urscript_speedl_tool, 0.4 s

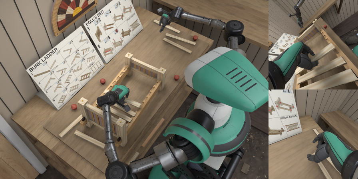R 169 1180 1333, -34 94 -6, 0 6 100, 33, tips 15 14 124, 15 80 125, 6 43 74, -10 40 66, -22 39 59. L -55 1177 766, 8 98 19, -49 20 -85, 10, tips 17 -29 125, 16 -63 126, 7 -45 62, -10 -43 56, -22 -42 51. Base. Camera 1320, 0 82 58, 100 0 0

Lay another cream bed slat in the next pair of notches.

speedl(in_tool([-0.105, 0.207, 0.043, -0.44, 0.30, 0.77]), a=5) # right
rq_move(168) # right
set_thumb([0.000, 0.000, 0.000]) # right
set_index([0.000, 0.000, 0.000]) # right
set_middle([0.000, 0.000, 0.000]) # right
set_ring([0.000, 0.000, 0.000]) # right
set_little([0.000, 0.000, 0.000]) # right
speedl(in_tool([-0.001, -0.001, -0.001, 0.00, 0.00, 0.00]), a=5) # left
rq_move(255) # left
set_thumb([-0.003, 0.000, 0.000]) # left
set_index([0.000, 0.000, 0.000]) # left
set_middle([0.000, 0.000, 0.000]) # left
set_ring([0.000, 0.000, 0.000]) # left
set_little([0.000, 0.000, 0.000]) # left
set_base([0.000, 0.000, 0.000])
